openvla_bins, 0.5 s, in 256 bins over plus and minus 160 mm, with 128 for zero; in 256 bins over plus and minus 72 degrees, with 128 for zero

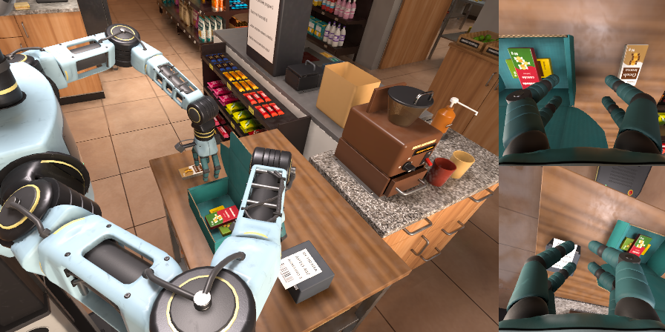R 24 166 674, -6 74 66, -71 -50 49, 18, tips 19 -17 131, 19 17 131, -19 17 131, -19 -17 131. L -142 8 977, -5 75 66, -45 -61 65, 64, tips 19 40 131, 19 -40 131, -19 -40 131, -19 40 131. Base. Camera 792, 6 -74 -66

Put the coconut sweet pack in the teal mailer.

128 128 128 128 128 128 41 128 128 128 128 128 128 128 128 128 128 128 128 92 101 194 128 128 128 146 128 128 128 128 128 128 128 128 128 128 128 128 128 128 128
